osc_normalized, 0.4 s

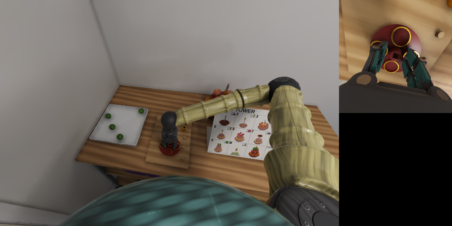R 531 -110 42, -1 0 -100, -38 -92 1, 48. Base. Head -13 50. Camera 126 -17 817, 63 -14 -76, -22 -98 0

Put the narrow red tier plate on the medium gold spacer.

[0.001, 0.002, 0.002, -0.001, -0.004, 0.001, 0.83, 0.000, 0.000, 0.000, 0.000, 0.000]
